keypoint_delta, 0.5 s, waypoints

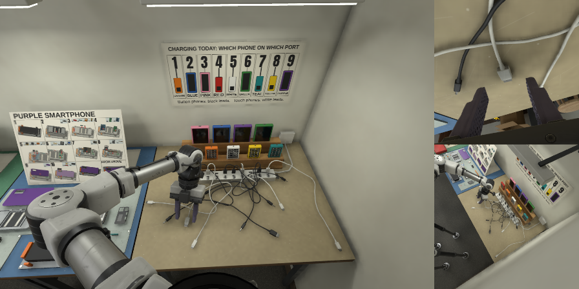R -109 687 347, -10 86 -50, 98 0 -19, 50. Base. Head -3 44. Camera 723, 0 69 72, 100 0 0

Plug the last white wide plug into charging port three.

R497504497529505501485505514 B500500500
